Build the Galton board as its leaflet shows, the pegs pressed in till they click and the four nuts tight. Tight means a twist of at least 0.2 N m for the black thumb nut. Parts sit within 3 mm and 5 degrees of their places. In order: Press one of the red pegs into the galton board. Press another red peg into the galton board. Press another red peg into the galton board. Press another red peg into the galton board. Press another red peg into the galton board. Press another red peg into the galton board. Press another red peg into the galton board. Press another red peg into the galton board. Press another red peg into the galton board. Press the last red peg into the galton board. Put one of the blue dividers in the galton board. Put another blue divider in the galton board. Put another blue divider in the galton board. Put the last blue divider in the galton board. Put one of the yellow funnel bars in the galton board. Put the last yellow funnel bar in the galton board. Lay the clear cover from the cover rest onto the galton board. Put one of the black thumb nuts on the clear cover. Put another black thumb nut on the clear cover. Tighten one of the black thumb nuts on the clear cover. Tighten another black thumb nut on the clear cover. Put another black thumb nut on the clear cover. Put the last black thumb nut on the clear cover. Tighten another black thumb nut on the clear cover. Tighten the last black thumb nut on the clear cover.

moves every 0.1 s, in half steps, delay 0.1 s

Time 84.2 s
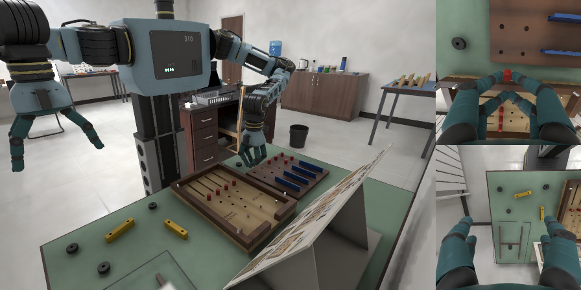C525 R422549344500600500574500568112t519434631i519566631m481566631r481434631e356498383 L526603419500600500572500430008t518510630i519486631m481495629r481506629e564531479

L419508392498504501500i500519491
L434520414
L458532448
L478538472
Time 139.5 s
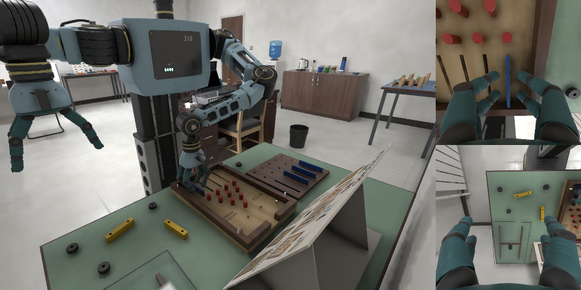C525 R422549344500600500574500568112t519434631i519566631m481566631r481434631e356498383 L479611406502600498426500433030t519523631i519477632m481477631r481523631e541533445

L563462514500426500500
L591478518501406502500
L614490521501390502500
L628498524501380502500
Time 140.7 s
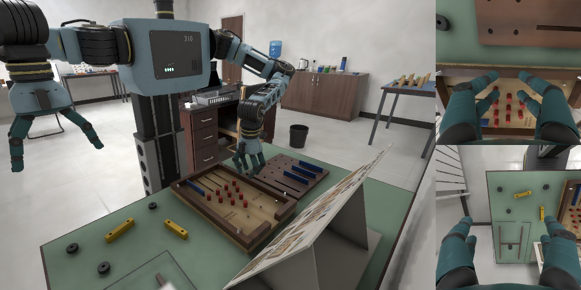C525 R422549344500600500574500568112t519434631i519566631m481566631r481434631e356498383 L531605415500600500581500442031t519523631i519477631m481477631r481523631e565531482

L635500526500374500500
L636500528499376498500
L631498527499378498500
L624500526499384498500
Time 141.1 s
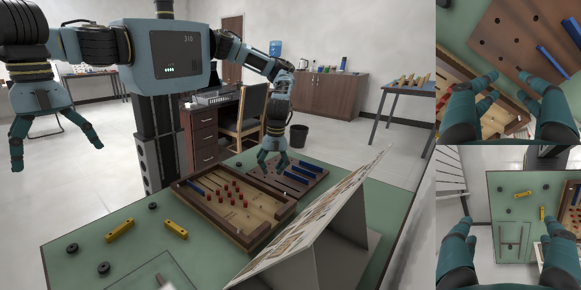C525 R422549344500600500574500568112t519434631i519566631m481566631r481434631e356498383 L552605418499600500600501507031t519523631i519477631m481477631r481523631e567529492

L608504522499398498500
L587510519499414498500e503494512
L559522513499440498500
L533528508499462498500
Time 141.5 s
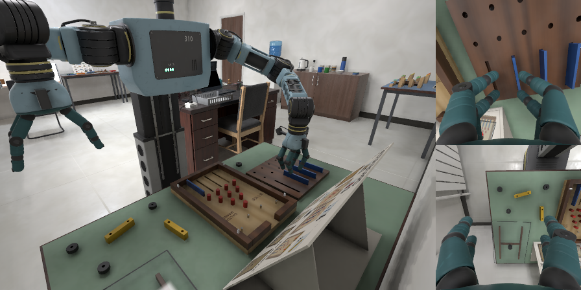C525 R422549345500600500574500568112t519434631i519566631m481566631r481434631e356498383 L569606421500600500581500558031t519523631i519477631m481477631r481523631e567528495

L513524506
L503514503
hold
hold
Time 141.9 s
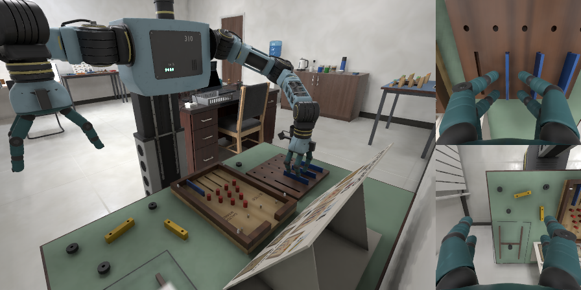C525 R422549344500600500574500568112t519434631i519566631m481566631r481434631e356498383 L572610422500600500574500567031t519523631i519477631m481477631r481523631e567529494

hold
L498514501t500495500i500506500m500505500r500495500
L498528501500498500500
L496536501t500494500i500506500m500505500r500495500
L499534503t500494500i500506500m500505500r500495500
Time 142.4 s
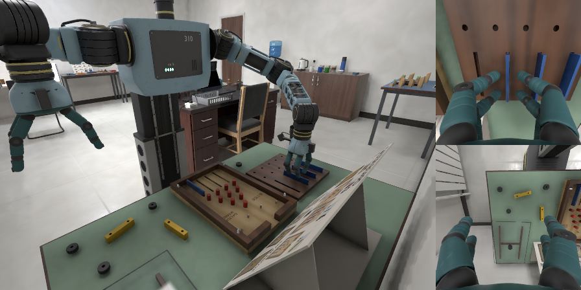C525 R422549344500600500574500568112t519434631i519566631m481566631r481434631e356498383 L572612422500600500574500568022t519519631i519481631m481481631r481519631e566531493

L499524503t500494500i500506500m500505500r500495500
Lt500494500i500506500m500505500r500495500
Lt500494500i500506500m500505500r500495500
Lt500494500i500506500m500505500r500495500
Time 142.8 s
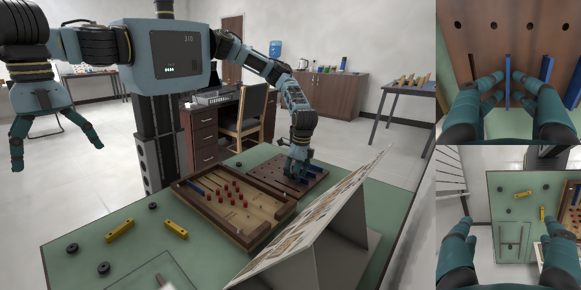C525 R422549344500600500574500568112t519434631i519566631m481566631r481434631e356498383 L572616422500600500573500568009t519512631i519487631m481486631r481514631e565532493

Lt500494500i500506500m500505500r500495500
Lt500499500i500501500m500505500r500495500
Li500501499m500501500r500495500
L499496503498502501500t500497498i500504498m500502499r500499499
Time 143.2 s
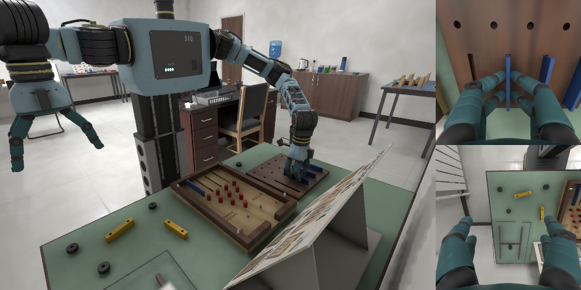C525 R422549344500600500574500568112t519434631i519566631m481566631r481434631e356498383 L572616422500600500573500568004t519509632i519490632m481490632r481510631e565532493

L499484503498504501500t500491497i500512495m500509496r500493496
L498466501500512500500t500487495i500519492m500517492r500486493
L498448501500528500500t500485493i500523488m500521489r500481490
L492436501500548500500
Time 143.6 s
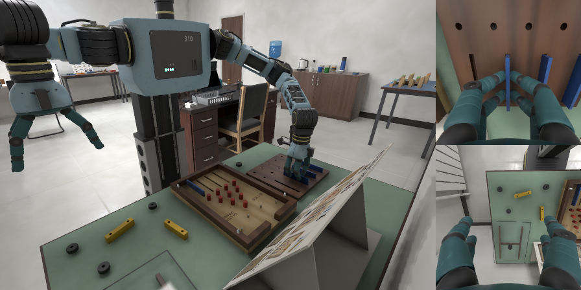C525 R422549344500600500574500568112t519434631i519566631m481566631r481434631e356498383 L572613422500600499576500565001t519507631i519490632m481491631r481509631e566530494

L467436498500572500500m500519490
L436442495500592500500i500522489
L404462491500608500500
L383478488502618499500
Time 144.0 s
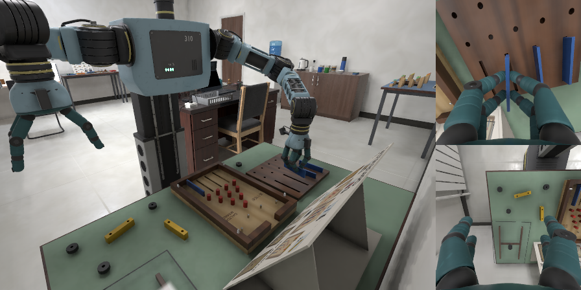C525 R422549345500600500574500568112t519434631i519566631m481566631r481434631e356498383 L566604421500600499595500532000t519507631i519491632m481492631r481508630e568527495

L370492487502622499500e499502464
L366496487502624499500e497504454
L364498487501626502500
L364498487501626502500
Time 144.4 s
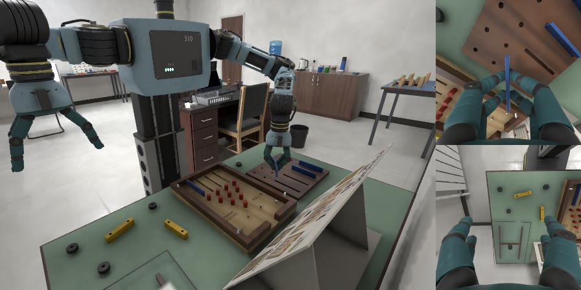C525 R422549344500600500574500568112t519434631i519566631m481566631r481434631e356498383 L546602419501600500594499466000t519507631i519491632m481492631r481508630e567528489

L364498487501626502500
L364498487500626500500
L364500487500626500500
L364500487500626500500
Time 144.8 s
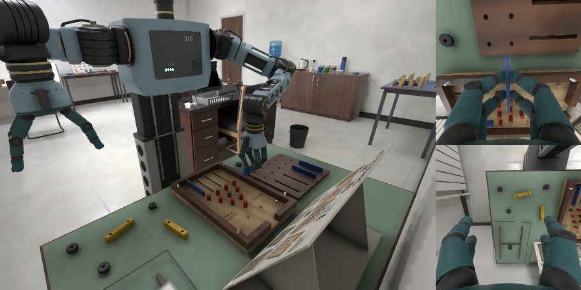C525 R422549344500600500574500568112t519434631i519566631m481566631r481434631e356498383 L524602416500600500550500414000t519507631i519491632m481492631r481508630e564530477

L364498487500624500500
L364498489501624502500
L369498490501620502500
L378500490501614502500
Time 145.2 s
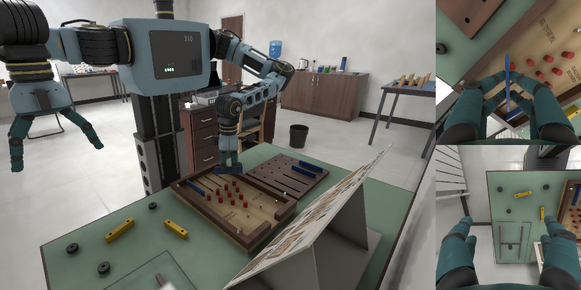C525 R422549344500600500574500568112t519434631i519566631m481566631r481434631e356498383 L503602414501600500484500401000t519507631i519491632m481492631r481508630e557531462

L399514490498600501500
L424528493498584501500
L454536497498560501500
L478536500501538502500
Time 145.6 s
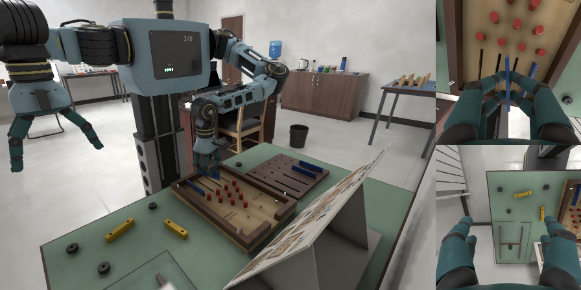C525 R422549344500600500574500568112t519434631i519566631m481566631r481434631e356498383 L487605412501600500435500424000t519507631i519491632m481492631r481508630e549532452

L493526503
hold
L499506503498502501500
hold
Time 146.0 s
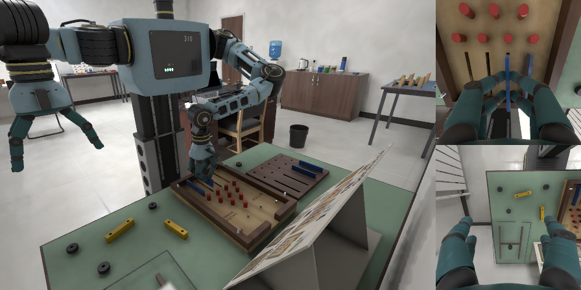C525 R422549344500600500574500568112t519434631i519566631m481566631r481434631e356498383 L486609412500600500427500432000t519507631i519491632m481492631r481508630e548533451

hold
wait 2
L501502504499502498500
L501508504500504494500
L501512502499506492500
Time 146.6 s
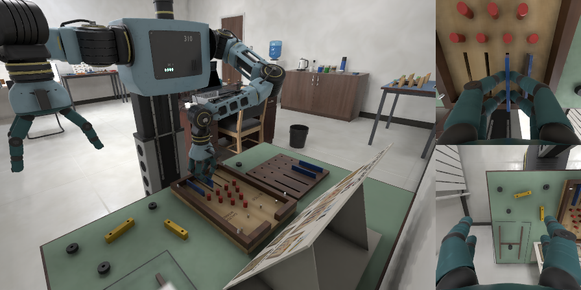C525 R422549344500600500574500568112t519434631i519566631m481566631r481434631e356498383 L486609412500600500426500432000t519507631i519491632m481492631r481508630e547533451

L499514503500506494500
L499514503
L500514504
L501514502
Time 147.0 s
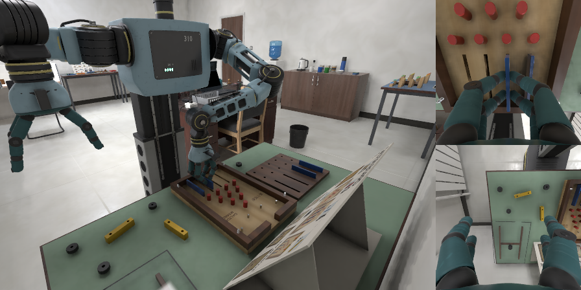C525 R422549344500600500574500568112t519434631i519566631m481566631r481434631e356498383 L486612412504600500425503434000t519507631i519491632m481492631r481508630e546534450

L501516502
L501516502
L499514503
L501514502
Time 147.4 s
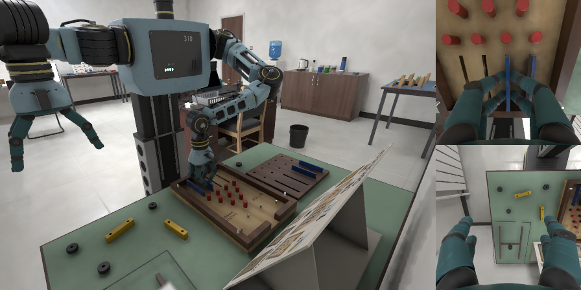C525 R422549345500600500574500568112t519434631i519566631m481566631r481434631e356498383 L486614412504600499424503435000t519507631i519491632m481492631r481508630e545535450

hold
hold
Lt500488494i500523488
L499502503
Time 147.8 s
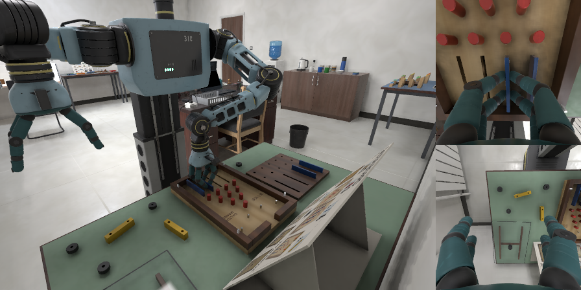C525 R422549344500600500574500568112t519434631i519566631m481566631r481434631e356498383 L486615412504600500424503435000t519507631i519490632m481491631r481508630e545535450

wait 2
L499500503t500493497i500513494m500511495r500490496
L499498503t500499500i500501500m500501500r500499500
Lt500502500i500498500m500498500r500502500
L499496503t500504500i500496500m500496500r500504500
L499494503t500510500i500492499m500491500r500509500
L501488502t500516499i500486498m500485499r500516500
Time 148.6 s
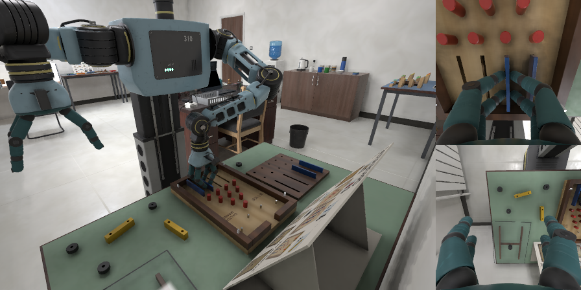C525 R422549344500600500574500568112t519434631i519566631m481566631r481434631e356498383 L485615412504600499424502435009t519512631i519486632m481487631r481512631e545535450

L501476504500496500500t500512500i500490499m500489500r500511500
L504462505500488500500
L517452506500470500500t500501500i500499500m500499500
L536448509500448500500
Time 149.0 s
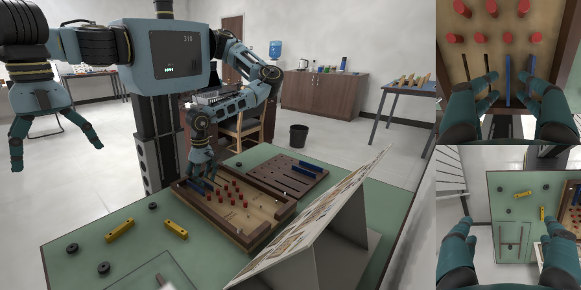C525 R422549344500600500574500568112t519434631i519566631m481566631r481434631e356498383 L486610412504600500428502430031t519523631i519477631m481477631r481523631e547533451

L569462516500424500500
L595478523501406502500
L620490526501390502500
L632498529501382502500
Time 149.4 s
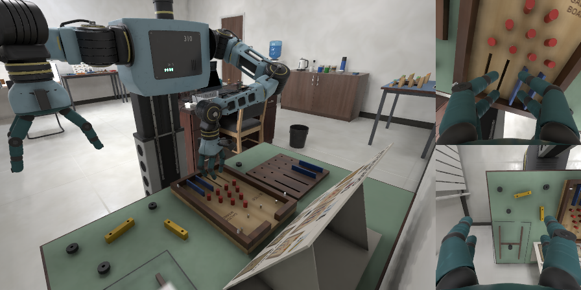C525 R422549344500600500574500568112t519434631i519566631m481566631r481434631e356498383 L499605415502600501467502406030t519523631i519477631m481477631r481523631e556532461

L639500531500378500500
L642500532500376500500
L642500532499374498500
L642500532497374499500
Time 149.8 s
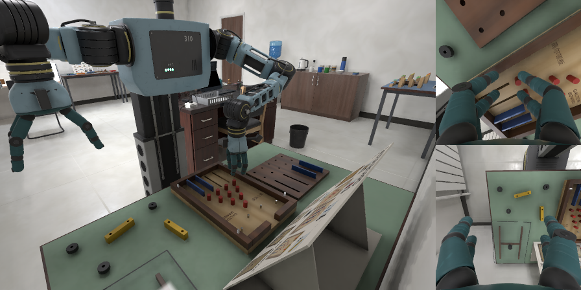C525 R422549344500600500574500568112t519434631i519566631m481566631r481434631e356498383 L521605419500600502534502406030t519523631i519477631m481477631r481523631e564531478

L642500532497374499500
L642500532499374498500e518478583
L642498532499374498500e514476572
L640498533499376498500
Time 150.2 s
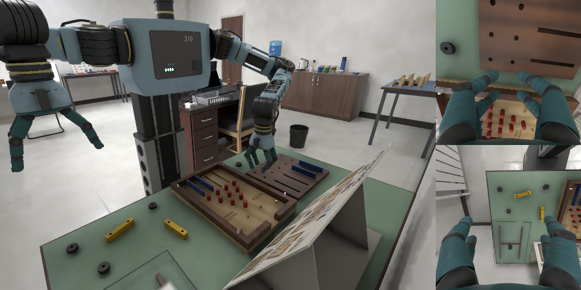C525 R422549344500600500574500568112t519434631i519566631m481566631r481434631e356498383 L543605424499600501586501449030t519523631i519477631m481477631r481523631e567528492

L640500533499376498500
L640500533499376498500
L637500532499378498500
L630500528499384498500
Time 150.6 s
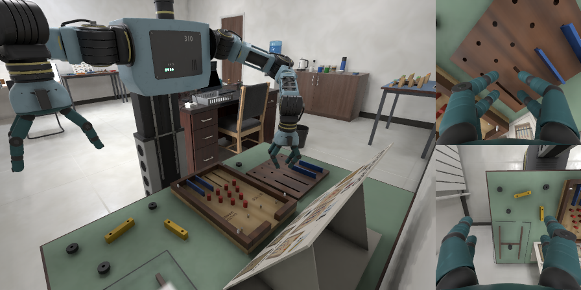C525 R422549345500600500574500568112t519434631i519566631m481566631r481434631e356498383 L565605428499600501599501515030t519523631i519477631m481477631r481523631e568525501

L611504525499398498500
L590510520499414498500
L560520515499440498500
L534528510499462498500
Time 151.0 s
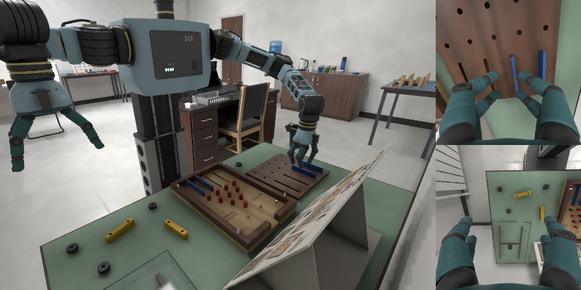C525 R422549345500600500574500568112t519434631i519566631m481566631r481434631e356498383 L581607432499600500579501561030t519523631i519477631m481477631r481523631e568525502

L515524505
L505514502499492498500
hold
hold
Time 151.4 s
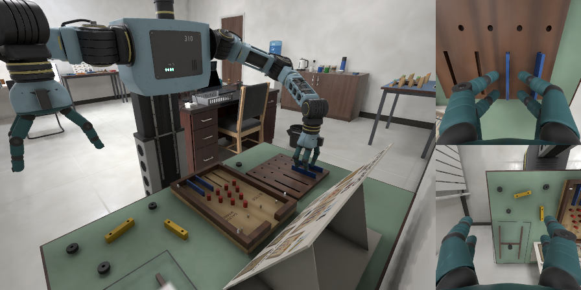C525 R422549344500600500574500568112t519434631i519566631m481566631r481434631e356498383 L583610432499600500574501568030t519523631i519477631m481477631r481523631e567527502

hold
L497514503t500495500i500505500m500505500r500496500
L497526503499500498500
L496536501t500495500i500505500m500505500
L498534501t500495500i500505500m500505500r500496500e499508486
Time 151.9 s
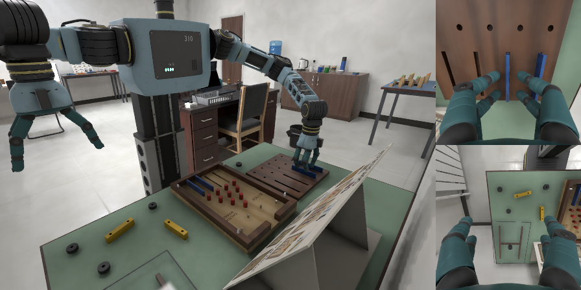C525 R422549345500600500574500568112t519434631i519566631m481566631r481434631e356498383 L583612432500600500574500568022t519519631i519481631m481481631r481520631e567528501

L498522501t500495500i500505500m500505500r500496500
Lt500495500i500505500m500505500r500496500
Lt500495500i500505500m500505500r500496500
Lt500495500i500505500m500505500r500496500
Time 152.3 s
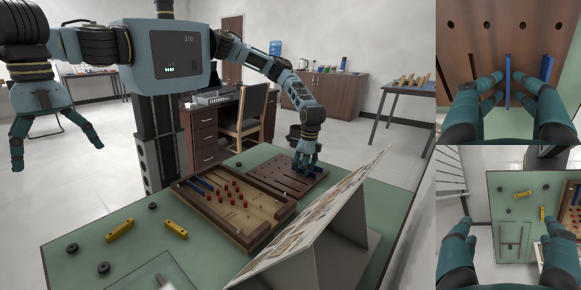C525 R422549344500600500574500568112t519434631i519566631m481566631r481434631e356498383 L583616432500600499574500568011t519513631i519486631m481486631r481516631e567528500

L499500503t500495500i500505500m500505500r500496500
Lt500495500i500505500m500505500r500496500
Lt499500500i500501500m500505500r500496500
L499498503m500500499r500496501
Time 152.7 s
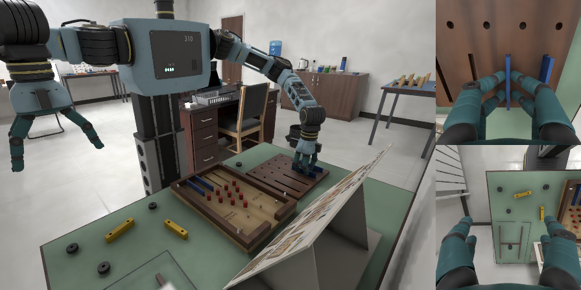C525 R422549345500600500574500568112t519434631i519566631m481566631r481434631e356498383 L583616432500600499574500568003t519509632i519490632m481490632r481512631e567528500

L501484502500504500500t500500499m500500499r500496500
L501466502500510500500t500493498i500508497m500508497r500495498
L498446501500528500500t500488495i500515493m500516493r500489494
L489436500500548500500t500485493i500521489m500522489r500483490
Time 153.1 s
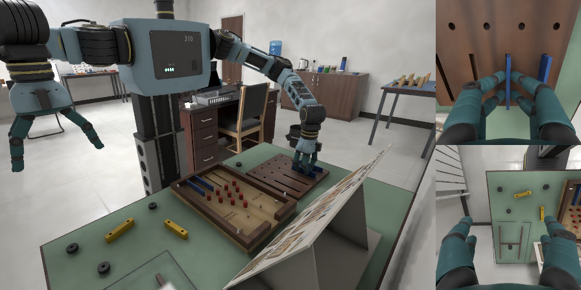C525 R422549344500600500574500568112t519434631i519566631m481566631r481434631e356498383 L583613432500600499576500565002t518508631i519490631m481491631r481509631e567526501

L462436496500572500500t500487494m500520490
L430444491502592499500
L398462487502608499500
L377480484502618499500
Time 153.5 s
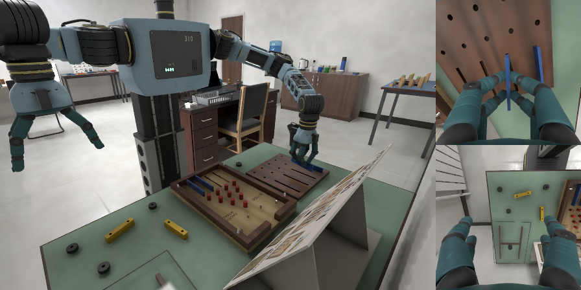C525 R422549345500600500574500568112t519434631i519566631m481566631r481434631e356498383 L577603431501600499595499532000t518507631i519491631m481492631r481509630e568523503

L366492482501624502500
L361496480501624502500e501508465
L360498483501626502500
L358500483500626500500
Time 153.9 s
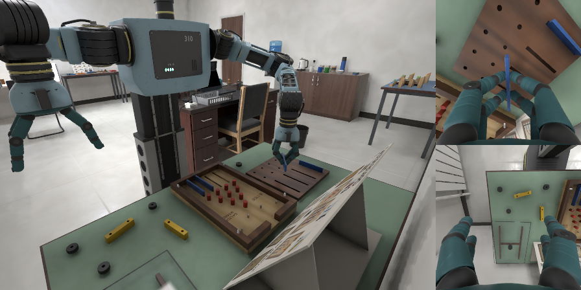C525 R422549345500600500574500568112t519434631i519566631m481566631r481434631e356498383 L556602428501600499594499466000t518507631i519491631m481492631r481509630e568524499

L358500483500626500500
L358500483500624500500
L359498481503624501500
L359500481503626501500
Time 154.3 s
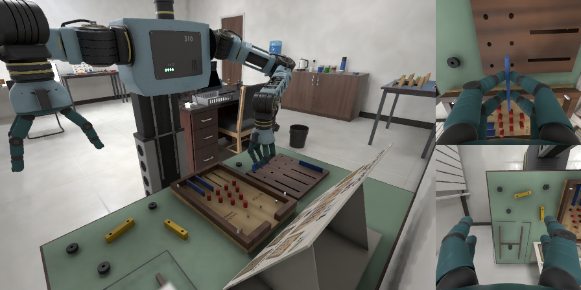C525 R422549344500600500574500568112t519434631i519566631m481566631r481434631e356498383 L533602425501600499550499414000t518507631i519491631m481492631r481509630e567528489

L360500483501626502500
L360498483500624500500
L364498483500620500500
L371500484500614500500
